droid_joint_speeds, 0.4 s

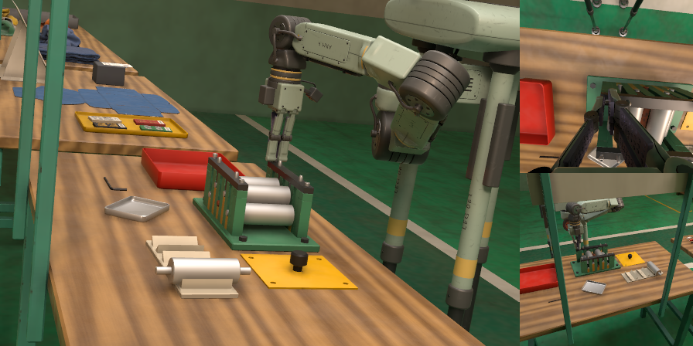R joints -70 111 60 136 54 94 106, 497 -35 132, 0 1 -100, -1 100 1, 6. Torso joints 618. Base. Camera 1220 1562 474, -39 -90 -22, -92 37 13

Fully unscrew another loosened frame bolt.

[0.00, -0.02, 0.00, -0.01, 0.00, 0.01, -2.17, 0.94, 0.000, 0.000, 0.000, 0.000]
